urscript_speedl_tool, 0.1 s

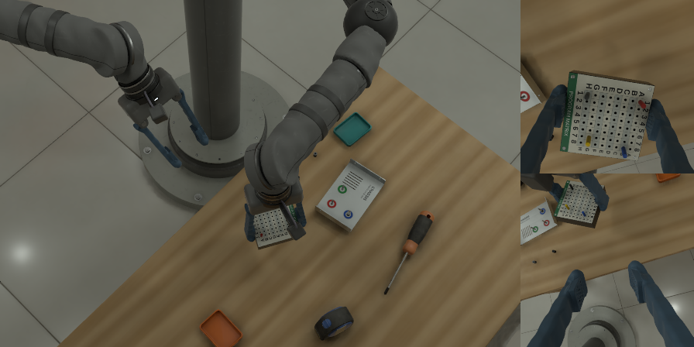R -96 1241 642, 44 85 -29, -75 17 -63, 50. L 76 1361 536, 8 100 -4, -96 6 -28, 89. Camera 1460, 3 90 43, 100 -3 0

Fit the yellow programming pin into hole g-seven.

speedl(in_tool([0.001, 0.001, -0.003, 0.00, 0.00, 0.00]), a=5) # right
rq_move(152) # right
speedl(in_tool([0.093, -0.012, 0.058, -0.17, 0.25, 0.56]), a=5) # left
rq_move(92) # left
